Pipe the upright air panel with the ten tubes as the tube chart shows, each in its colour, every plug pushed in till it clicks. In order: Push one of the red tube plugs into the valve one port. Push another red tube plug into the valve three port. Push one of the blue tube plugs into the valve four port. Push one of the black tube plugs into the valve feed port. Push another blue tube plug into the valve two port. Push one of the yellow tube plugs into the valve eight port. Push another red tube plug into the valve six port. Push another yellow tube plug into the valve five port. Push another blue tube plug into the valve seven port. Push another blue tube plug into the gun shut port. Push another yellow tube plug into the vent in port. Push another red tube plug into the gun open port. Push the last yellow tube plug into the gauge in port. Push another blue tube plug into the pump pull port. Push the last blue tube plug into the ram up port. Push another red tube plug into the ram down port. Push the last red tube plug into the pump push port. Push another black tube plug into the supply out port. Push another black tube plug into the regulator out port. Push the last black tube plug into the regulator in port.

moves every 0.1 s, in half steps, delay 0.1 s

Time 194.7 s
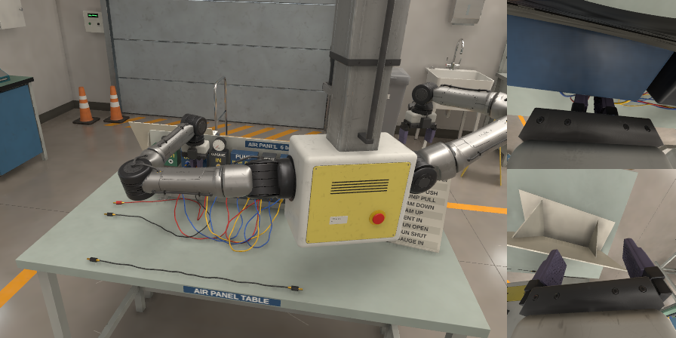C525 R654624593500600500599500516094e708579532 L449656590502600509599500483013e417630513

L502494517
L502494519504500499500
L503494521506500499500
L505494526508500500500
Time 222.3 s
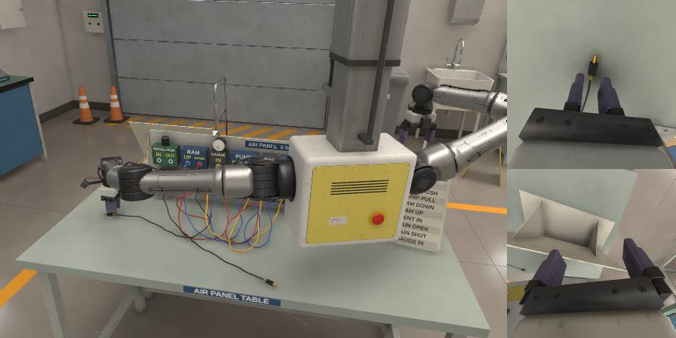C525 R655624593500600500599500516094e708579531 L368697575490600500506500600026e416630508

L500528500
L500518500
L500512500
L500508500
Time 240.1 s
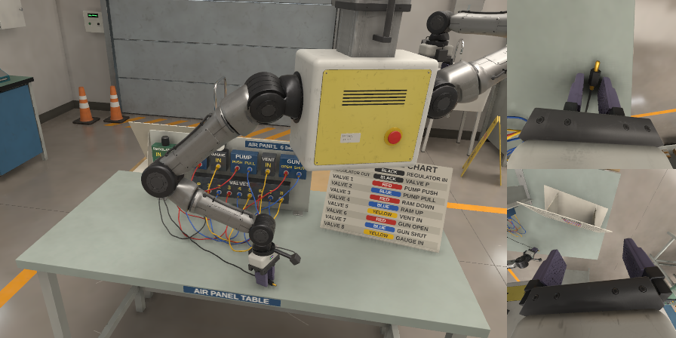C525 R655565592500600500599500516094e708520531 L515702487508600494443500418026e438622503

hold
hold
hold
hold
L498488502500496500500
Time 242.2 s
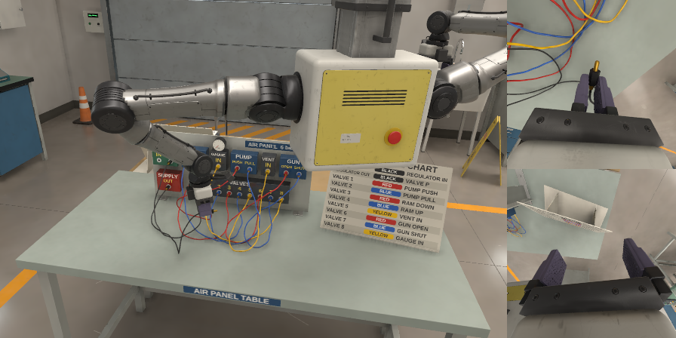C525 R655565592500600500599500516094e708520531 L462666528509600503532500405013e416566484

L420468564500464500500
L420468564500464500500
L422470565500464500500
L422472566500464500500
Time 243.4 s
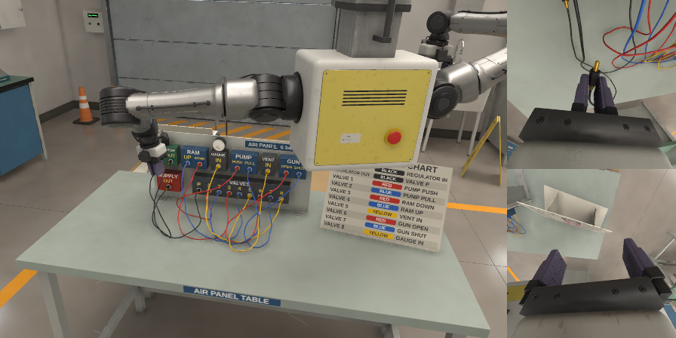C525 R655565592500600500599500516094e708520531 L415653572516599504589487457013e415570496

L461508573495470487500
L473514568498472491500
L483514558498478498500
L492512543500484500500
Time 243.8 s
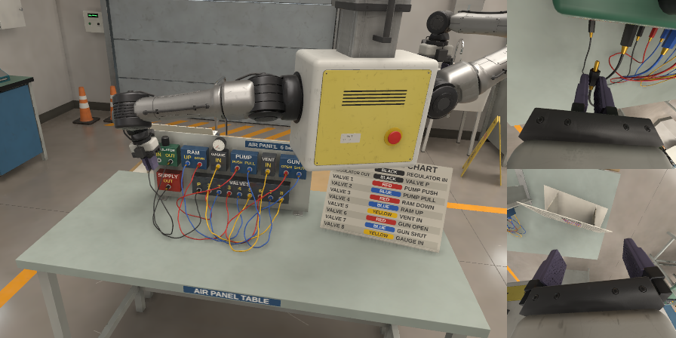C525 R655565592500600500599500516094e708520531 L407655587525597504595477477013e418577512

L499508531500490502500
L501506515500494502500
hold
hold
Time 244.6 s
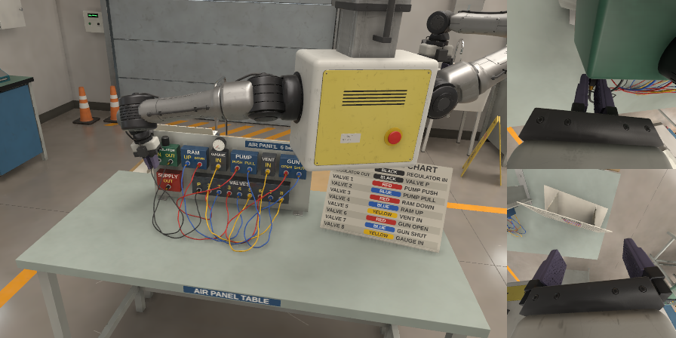C525 R655565592500600500599500516094e708520531 L407657592524597506596478484013e420580518

hold
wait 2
L501500504
L500500508
L502500511
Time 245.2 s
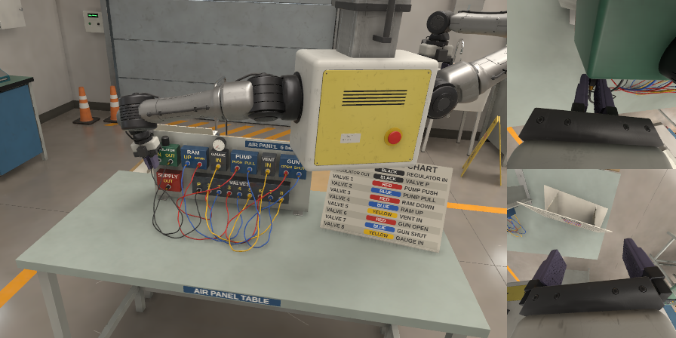C525 R655565592500600500599500516094e708520531 L407657593524597506596478484013e420580519

L504500511
L503498513
L501498513
L500500510
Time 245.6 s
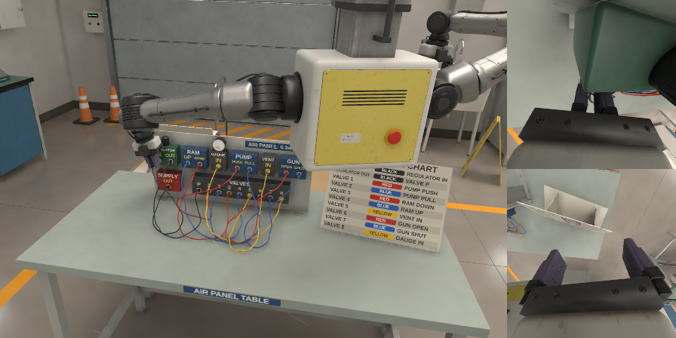C525 R655565592500600500599500516094e708520531 L408657595524597506596477484013e421581521

L502498511
L503496513
L503496515502500498500
L504496517
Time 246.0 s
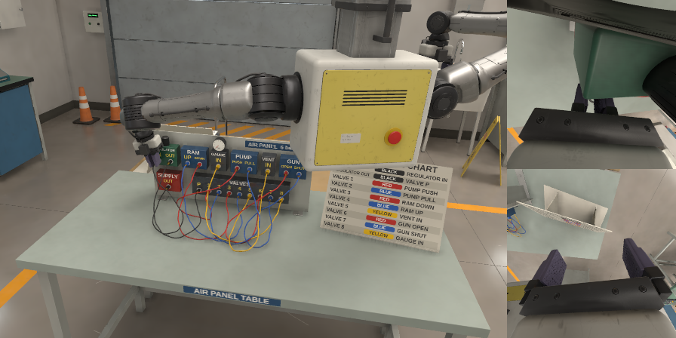C525 R655565592500600500599500516094e708520531 L408656597524597505596478484013e421581523

L504496519
L503496521504500499500
L505496526506498499500
L506496528508498500500
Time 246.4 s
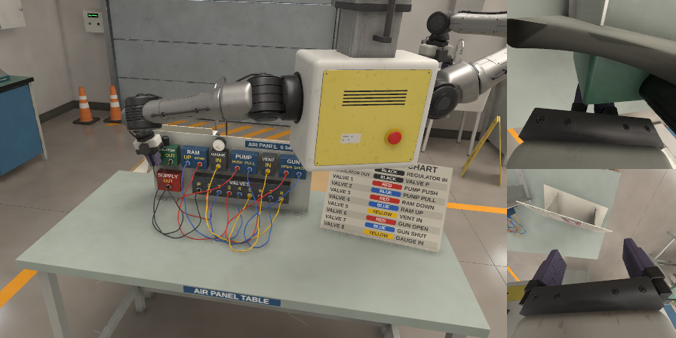C525 R655565592500600500599500516094e708520531 L408657598524597505596477483013e422582524

L505496526
hold
hold
L502496517504500501500
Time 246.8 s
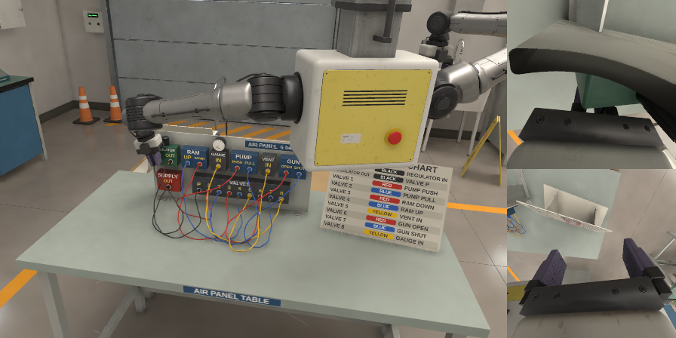C525 R655565592500600500599500516094e708520531 L408657599524597506596477484013e422582525

L501496513500500502513
L502498511
hold
hold
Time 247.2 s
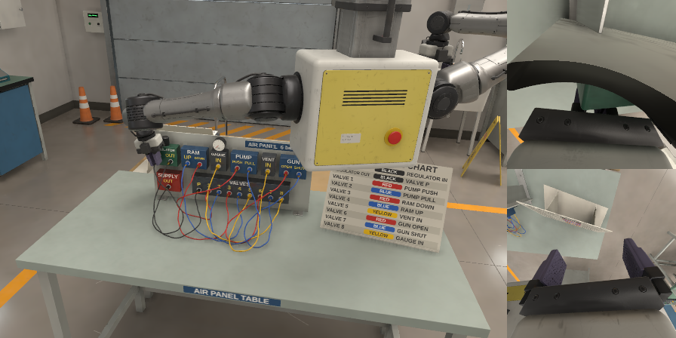C525 R655565592500600500599500516094e708520531 L408657599524597504596477483013e422582525

hold
hold
L500498500
L499494487
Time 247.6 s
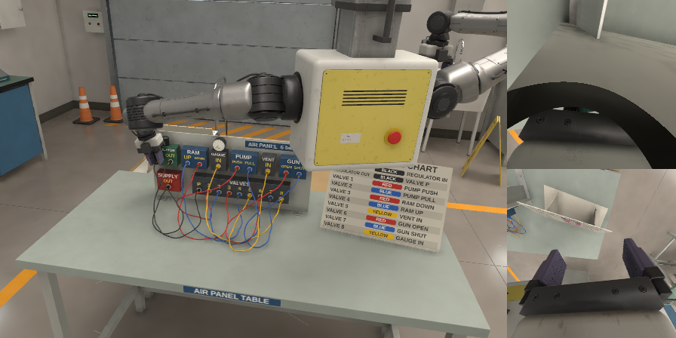C525 R655565592500600500599500516094e708520531 L408656600524597506596478483026e422582525

L501486469502500498500
L509470449508498500500
L522454439515496505500
L538444441520496513500
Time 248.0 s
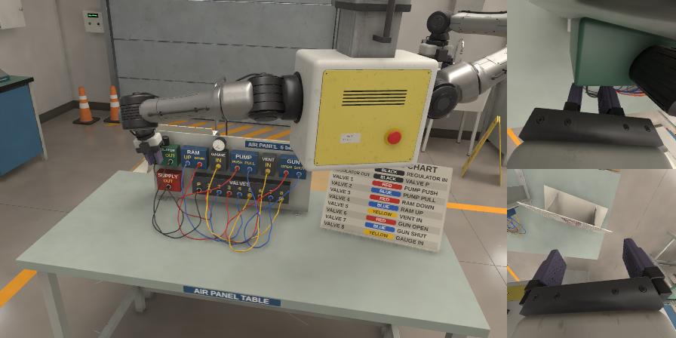C525 R655565593500600500599500516094e708520531 L409653594524597509596478483026e419579517

L553442444522498519500
L565454441526498520500
L570468434527498518500
L572478426524500510500
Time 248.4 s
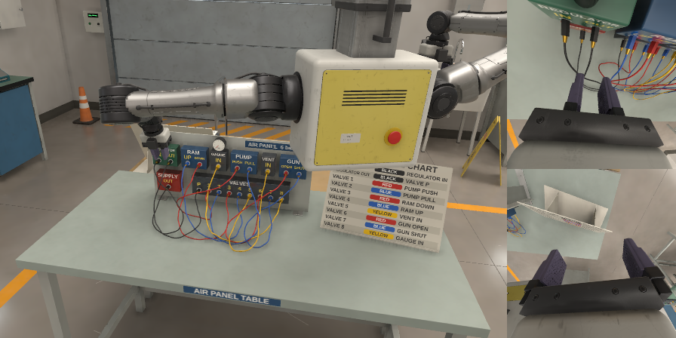C525 R655565593500600500599500516094e708520531 L419641582510596526598494483026e415567494

L570486424524502501500
L568488425523500497500e516460421
L565490429519500496500
L557492439515500495500
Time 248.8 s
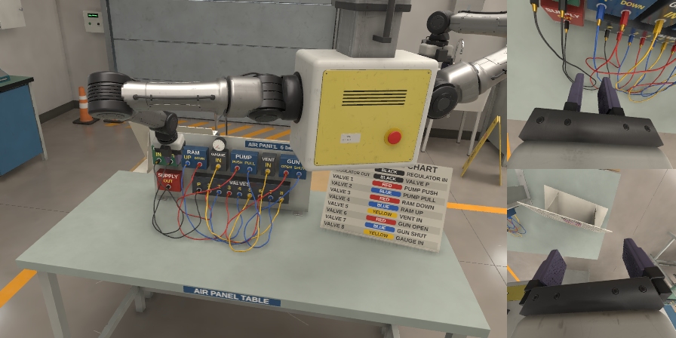C525 R655565592500600500599500516094e708520531 L434638565506590543599501483026e418556475

L544494450511502496500
L530496466509502498500
L520498476
L511498488
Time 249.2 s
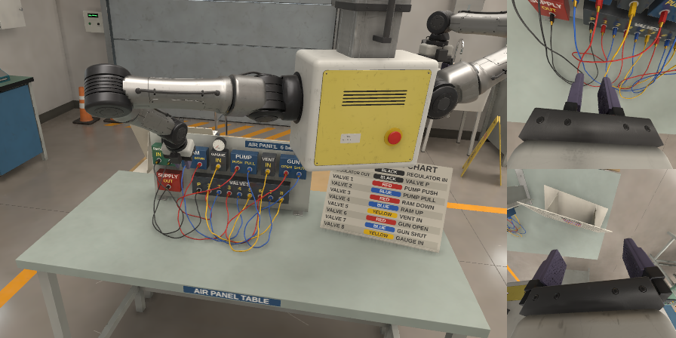C525 R655565592500600500599500516094e708520531 L444636554508585551599501483026e421551465

L503500497500500500500
hold
hold
L500500500
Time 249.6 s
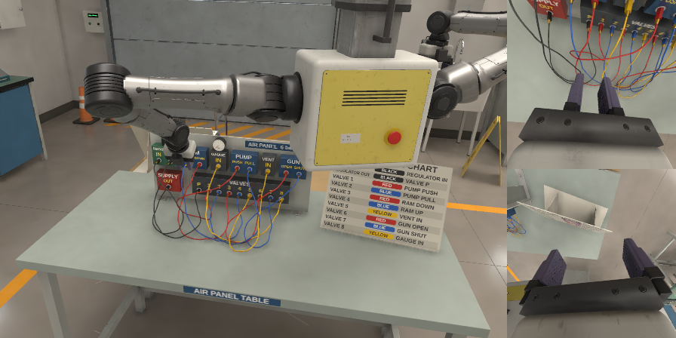C525 R655565592500600500599500516094e708520531 L446636553508585552599501483026e421551464

hold
hold
hold
hold
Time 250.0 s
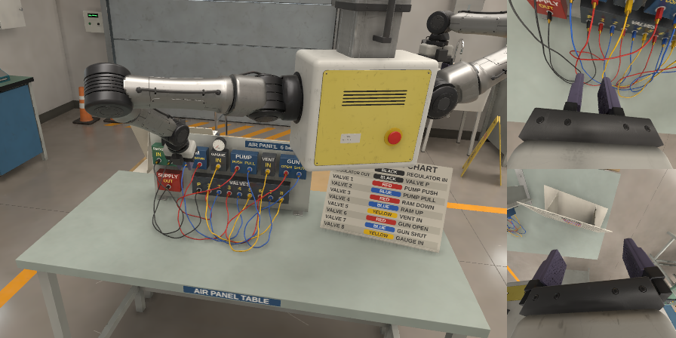C525 R655565592500600500599500516094e708520531 L446636553508585552599501483026e421551464

hold
hold
hold
hold
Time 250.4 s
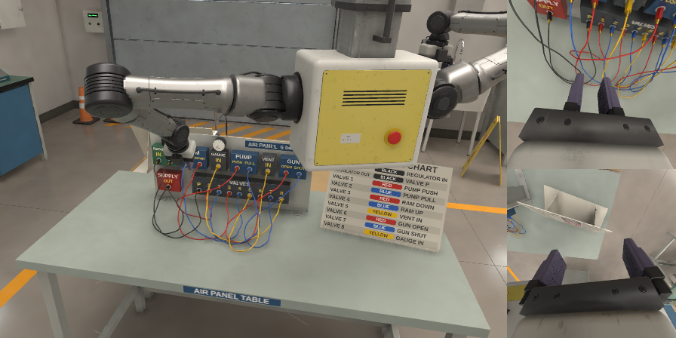C525 R655565592500600500599500516094e708520531 L446636553508585552599501483026e421551464

done
